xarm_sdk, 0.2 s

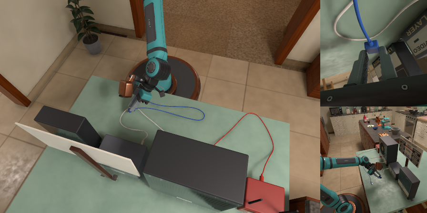R 500 29 75, 56 -44 -71, 77 59 24, 20. Camera 903 339 881, -47 -20 -86, -31 95 -4
arm.set_servo_cartesian([499.7, 29.3, 75.1, 161.1, 41.6, 114.5])
arm.set_gripper_position(153)

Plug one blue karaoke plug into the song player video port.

arm.set_servo_cartesian([518.8, 26.6, 75.0, 164.6, 42.4, 128.3])
arm.set_gripper_position(3)
